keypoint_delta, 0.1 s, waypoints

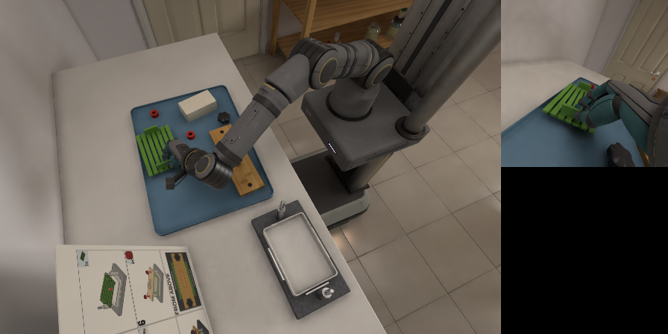R -217 629 375, -52 85 6, -34 -28 90, 0, tips 13 33 104, 21 45 106, 6 44 105. Base. Camera 674, 1 87 49, 100 -1 0

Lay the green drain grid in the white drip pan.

R516467492500500483495500480t506537475i493478488m497481487 B501499501
